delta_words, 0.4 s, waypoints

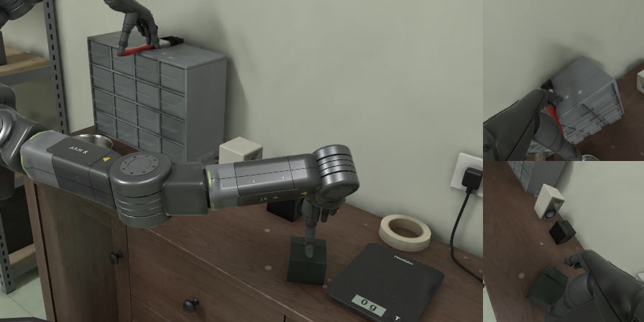R 168 564 802, 0 100 0, 13 0 99, 96, tips 15 -12 123, 20 101 126, 4 106 125, -13 106 122, -28 105 102. L -246 338 1272, 0 100 0, -61 0 -79, 96, tips 15 12 123, 21 -106 124, 4 -106 125, -13 -107 122, -28 -104 102. Camera 664, 3 46 89, 100 -6 0

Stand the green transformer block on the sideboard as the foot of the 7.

R down 55 away 1 tipaway 0t500500501i501506498m500499500r500500500l500500500 L right 0 tipaway 0
